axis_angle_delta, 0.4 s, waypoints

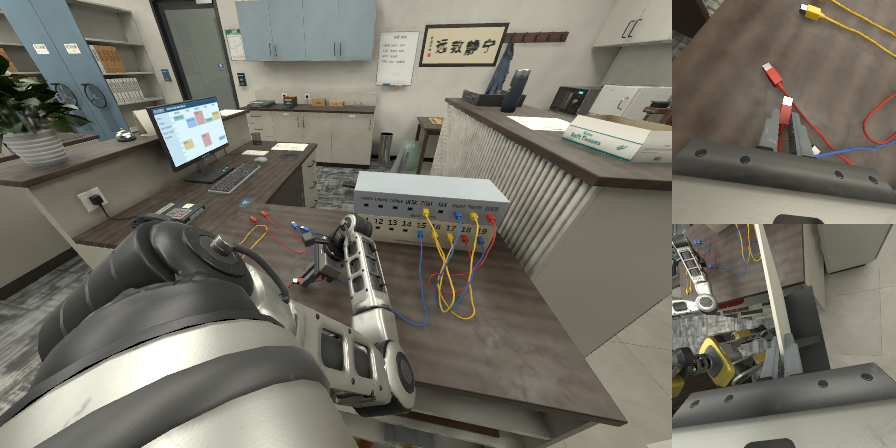R 452 -323 329, 4 58 -82, 77 -54 -35, 4. L 258 457 28, -54 32 -78, 51 86 0, 14. Base. Head 55 35. Camera 91 72 501, 47 67 -57, 82 -57 0

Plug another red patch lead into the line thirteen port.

right position: -0.1 0.0 0.2; rotation: 0.66 0.75 -0.01 0.4; gripper: 0.0
left position: 4.0 -0.4 4.8; rotation: 0.00 -0.01 -1.00 14.5; gripper: 0.0
